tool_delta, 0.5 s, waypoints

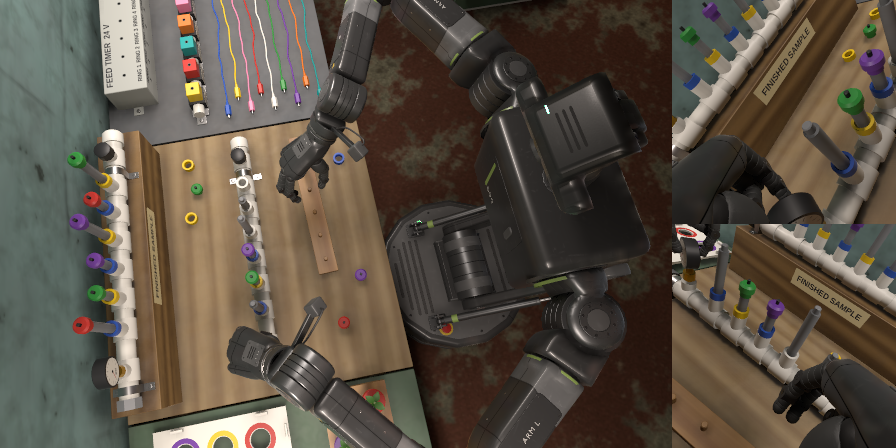R -54 880 328, 11 97 -22, -90 0 -43, 42, tips 15 18 124, 24 75 125, 6 75 125, -10 40 66, -21 39 59. L -137 867 16, 0 100 0, 94 0 -33, 14, tips 16 -25 125, 15 -65 126, 7 -45 63, -10 -41 56, -22 -42 51. Base. Camera 991, 0 96 28, 100 0 0

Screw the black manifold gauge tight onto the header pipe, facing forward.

R500500500t500500500i500499500m500500500r500500499l500500500 L474484499500500477519t499512500i499485500m500502510r500501509l500502507 B500500500
